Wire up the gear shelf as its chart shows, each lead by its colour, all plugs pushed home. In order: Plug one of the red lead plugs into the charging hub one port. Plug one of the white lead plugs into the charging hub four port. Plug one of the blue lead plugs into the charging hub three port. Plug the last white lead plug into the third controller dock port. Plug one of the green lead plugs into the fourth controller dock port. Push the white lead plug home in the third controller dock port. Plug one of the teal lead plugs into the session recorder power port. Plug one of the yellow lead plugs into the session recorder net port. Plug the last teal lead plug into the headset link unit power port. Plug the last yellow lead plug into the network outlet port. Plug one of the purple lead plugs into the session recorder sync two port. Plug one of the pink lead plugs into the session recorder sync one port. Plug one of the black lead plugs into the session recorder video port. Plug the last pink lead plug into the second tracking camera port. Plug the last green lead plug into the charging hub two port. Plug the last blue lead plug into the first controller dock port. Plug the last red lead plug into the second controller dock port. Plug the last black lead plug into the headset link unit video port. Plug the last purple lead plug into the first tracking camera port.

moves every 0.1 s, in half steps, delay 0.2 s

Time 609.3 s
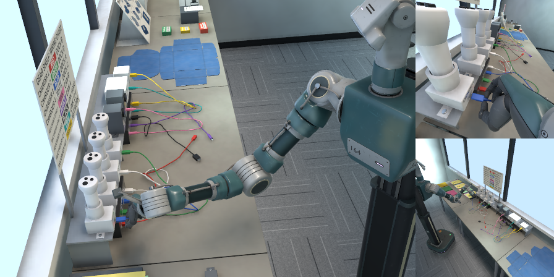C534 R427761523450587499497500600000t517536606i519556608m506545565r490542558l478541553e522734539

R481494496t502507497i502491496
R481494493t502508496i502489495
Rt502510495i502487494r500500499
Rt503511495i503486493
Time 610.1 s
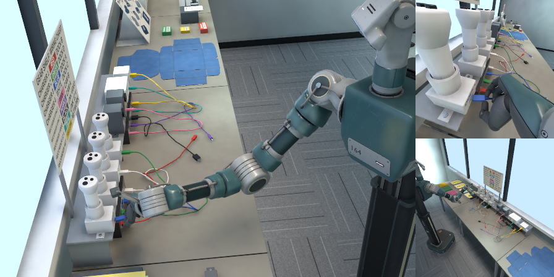C534 R425761524450587499498500600000t516537606i518559608m506545563r490543556l478542551e521733539

R487494484501502502500
hold
R487494484498500501500t503509495i503486493
hold
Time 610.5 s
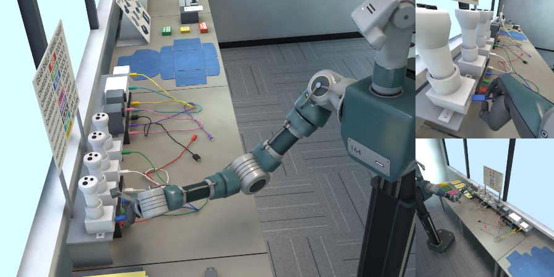C534 R425761524450587500500499600000t516538605i518559608m506545563r490543556l478542551e520732539

hold
R488494486501498502500i503485493
Rt503509495
R487494487
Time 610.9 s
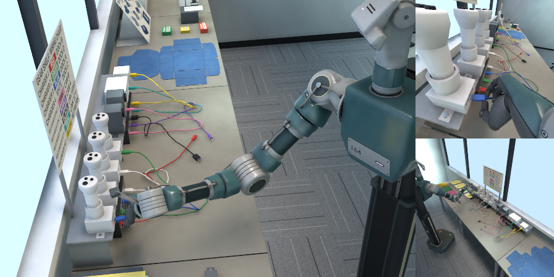C534 R425761524450587500501500600000t516538605i518559608m506545563r490543556l478542551e520732538

hold
R489494488
R492494488
R496496491
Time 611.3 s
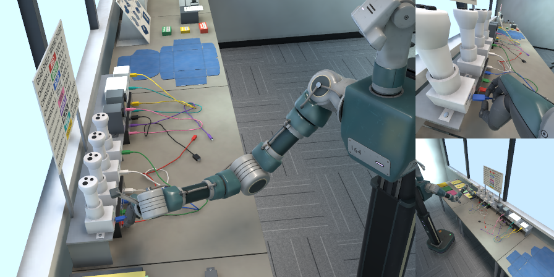C534 R425761524450586501501500600000t517538606i518559608m506545563r490543556l478542551e520732538

R497496492
R499498496
R501498497t501508495i502487494
Rt501507495i502489495
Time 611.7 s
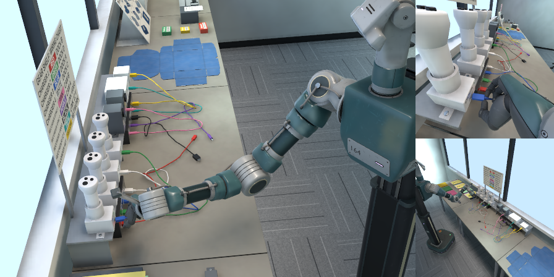C534 R426761523449586501501500600000t518538606i518558608m506545563r490543556l478542551e521733538

Rt501506497i502492497
R497496499t501502499i501496499
Rt500501500i500497500
Rt501500500i500498500m500499501
